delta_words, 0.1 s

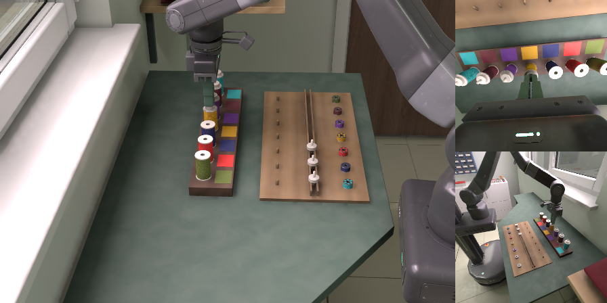R -57 705 1225, 0 100 0, -7 0 -100, 4. Camera 813, -1 57 82, 100 2 0

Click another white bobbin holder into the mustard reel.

R right 1 down 5 tipaway 0 open 15
